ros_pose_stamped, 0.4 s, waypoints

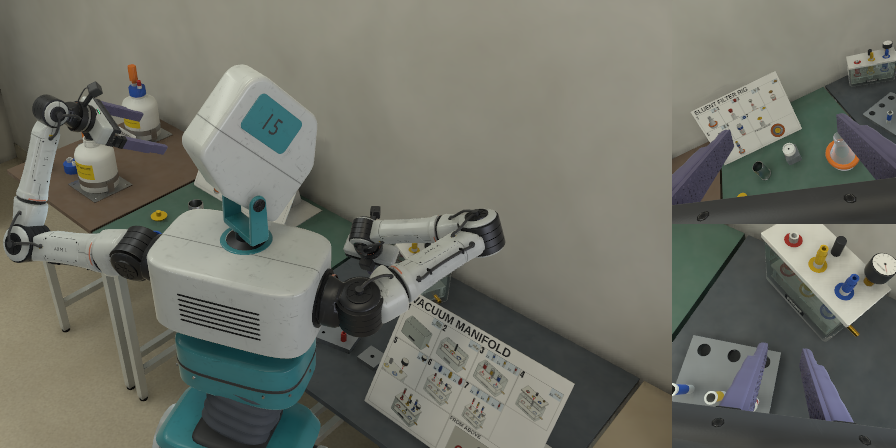R 500 -168 159, 53 -5 -85, -10 -100 0, 40. L 410 414 506, 74 -43 -51, -59 -78 -20, 128. Base. Camera -985 -523 1416, 77 25 -59, 32 -95 2
right_pose: {position: {x: 0.4995, y: -0.1680, z: 0.1585}, orientation: {x: 0.960, y: -0.048, z: 0.275, w: 0.012}}
right_gripper: {position: 0.0405}
left_pose: {position: {x: 0.4103, y: 0.4143, z: 0.5059}, orientation: {x: 0.808, y: -0.321, z: 0.490, w: 0.072}}
left_gripper: {position: 0.1280}
base: {forward: 0.0000, left: 0.0000, turn_left: 0.000}

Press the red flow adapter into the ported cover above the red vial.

right_pose: {position: {x: 0.3632, y: -0.1166, z: 0.0976}, orientation: {x: 0.956, y: -0.095, z: 0.277, w: 0.029}}
left_pose: {position: {x: 0.4103, y: 0.4141, z: 0.5061}, orientation: {x: 0.808, y: -0.321, z: 0.490, w: 0.072}}
base: {forward: -0.0001, left: 0.0000, turn_left: 0.000}
